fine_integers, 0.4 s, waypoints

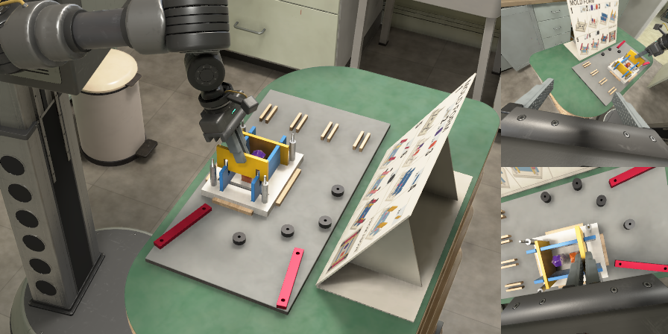R 452 -133 118, 35 -5 -93, -16 -99 0, 6. L 510 370 295, 43 -68 -59, -85 -53 0, 110. Base. Camera 821 -1314 1246, -21 70 -68, 96 28 -1
45156,-13316,11790,30548,-2506,5640,602,51042,37022,29461,21599,-11923,10993,11000,0,0,0

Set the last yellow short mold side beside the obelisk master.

45133,-13334,10751,30549,-2498,5644,16,51036,37035,29460,21599,-11925,10995,11000,9,0,0
